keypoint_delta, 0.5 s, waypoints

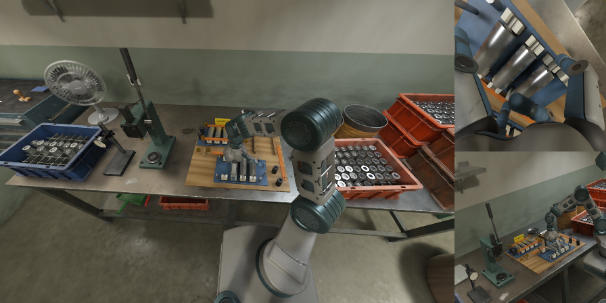R 37 655 449, 0 100 0, -100 0 9, 84, tips 0 -126 135, 75 0 161, 0 -24 99, -75 0 160. Base. Head 4 50. Camera 1543, 0 77 64, 100 0 0

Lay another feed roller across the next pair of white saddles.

R501510500495500500504500500t500500500i480500502m500500501r519500502 B500500500
